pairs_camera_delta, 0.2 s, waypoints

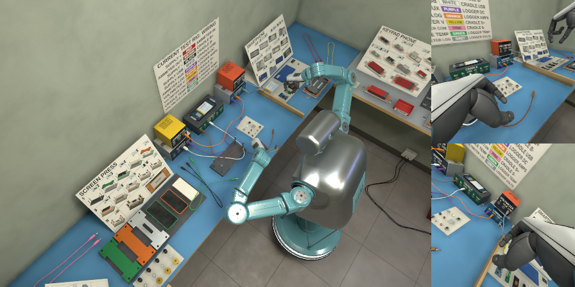R 417 -301 1662, -2 56 83, -79 -51 33, 11, tips 15 28 124, 15 65 125, 7 44 74. L 260 12 1585, 50 11 86, 58 69 -43, 11, tips 15 -28 124, 15 -65 125, 7 -44 74. Base. Camera 1474, -1 -53 -85

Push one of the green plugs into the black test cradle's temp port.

R: position x=+0 y=+0 z=+0 rotation rx=+0.0 ry=+0.1 rz=+0.0 grip=+1 thumb thumb_x=+0 thumb_y=+0 thumb_z=+0 index index_x=+0 index_y=+1 index_z=+0 middle middle_x=+0 middle_y=+0 middle_z=+0 | L: position x=+0 y=+0 z=+0 rotation rx=+0.1 ry=+0.0 rz=+0.0 thumb thumb_x=+0 thumb_y=+0 thumb_z=+0 index index_x=-1 index_y=+0 index_z=+0 middle middle_x=+0 middle_y=+0 middle_z=+0 | base forward=-10 left=+53 turn_left=-2.3
